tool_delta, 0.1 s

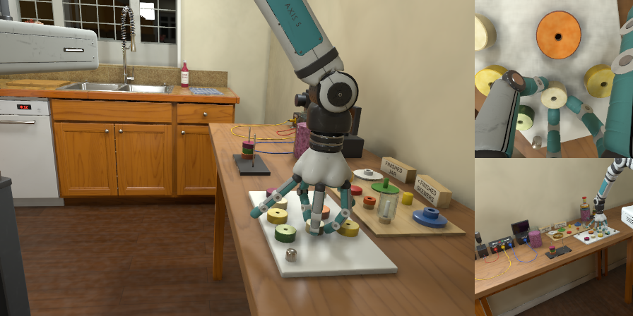R 168 308 598, 0 100 0, 35 0 -94, 35, tips 0 -25 147, 111 -36 131, 15 21 147, -15 21 147, -113 -37 129. Camera 341, 2 30 95, 100 -5 0

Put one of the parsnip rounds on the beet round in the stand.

R500500500500500500482t500504500i502499498m498496500r503496500l500500500
